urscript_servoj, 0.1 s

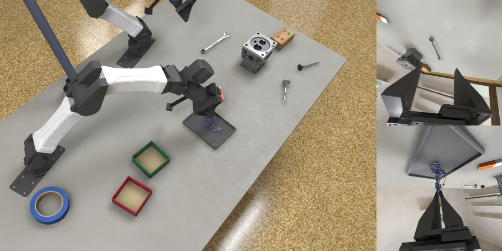R joints 50 41 68 26 107 13, 468 120 82, 67 33 -67, -47 88 -4, 6. L joints -58 -41 125 64 76 -3, 186 426 162, 48 31 -82, -72 67 -18, 75. Camera 651 -612 1156, -18 51 -84, 88 46 9
servoj([0.8698, 0.7137, 1.1902, 0.4461, 1.8740, 0.2279]) # right
rq_move(235) # right
servoj([-1.0093, -0.7200, 2.1871, 1.1117, 1.3208, -0.0564]) # left
rq_move(0) # left

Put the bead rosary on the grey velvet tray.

servoj([0.8741, 0.7263, 1.2565, 0.3791, 1.8736, 0.2315]) # right
rq_move(243) # right
